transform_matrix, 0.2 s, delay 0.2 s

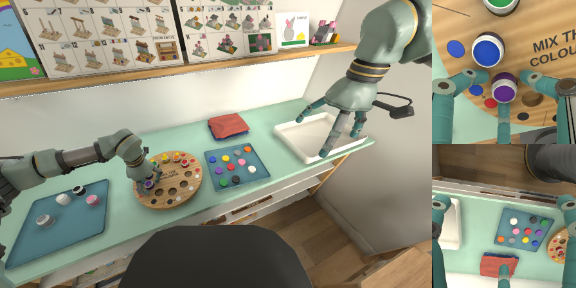R 423 -306 1114, 0 0 -100, 0 100 0, 142, tips 0 -82 147, 71 41 147, -71 41 147. L 448 278 820, 0 0 -100, 53 -85 0, 48, tips 0 32 146, 27 -16 146, -28 -16 146. Base. Camera 108 -1 1380, 72 -1 -69, -1 -100 0
right matrix: -1.000 0.000 -0.002 0.423 0.000 1.000 0.001 -0.306 0.002 0.001 -1.000 1.114; gripper: 0.142; thumb: 0.000 -0.082 0.147; index: 0.071 0.041 0.147; middle: -0.071 0.041 0.147
left matrix: 0.848 0.529 0.001 0.448 0.529 -0.848 0.000 0.278 0.001 0.000 -1.000 0.820; gripper: 0.048; thumb: 0.000 0.032 0.146; index: 0.027 -0.016 0.146; middle: -0.028 -0.016 0.146
base: 0.000 0.000 0.000

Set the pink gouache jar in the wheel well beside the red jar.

right matrix: -1.000 0.000 -0.003 0.423 0.000 1.000 0.000 -0.306 0.003 0.000 -1.000 1.114
left matrix: 0.848 0.529 0.001 0.448 0.529 -0.848 0.000 0.280 0.001 0.001 -1.000 0.851; gripper: 0.049; index: 0.028 -0.016 0.146
